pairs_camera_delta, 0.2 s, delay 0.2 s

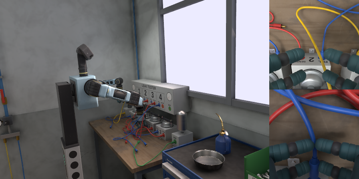R 57 346 1793, 8 98 17, -48 -11 87, 0, tips 19 -7 106, 19 9 107, -19 12 107, -19 -11 106. L -136 137 2028, 7 98 17, -44 -12 89, 24, tips 19 20 109, 19 -20 109, -19 -19 109, -19 20 110. Base. Camera 674, -7 -98 -17

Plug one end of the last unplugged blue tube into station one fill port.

R: position x=+14 y=-3 z=+7 rotation rx=-0.1 ry=+0.0 rz=+0.2 thumb thumb_x=+0 thumb_y=+15 thumb_z=-14 index index_x=+0 index_y=-22 index_z=-25 middle middle_x=+0 middle_y=-23 middle_z=-24 ring ring_x=+0 ring_y=+22 ring_z=-24 | L: position x=+0 y=+0 z=+0 rotation rx=+0.1 ry=+0.0 rz=+0.0 grip=-1 thumb thumb_x=+0 thumb_y=+0 thumb_z=+0 index index_x=+0 index_y=+0 index_z=+0 middle middle_x=+0 middle_y=-1 middle_z=+0 ring ring_x=+0 ring_y=+0 ring_z=+0 | base forward=+0 left=+0 turn_left=+0.0
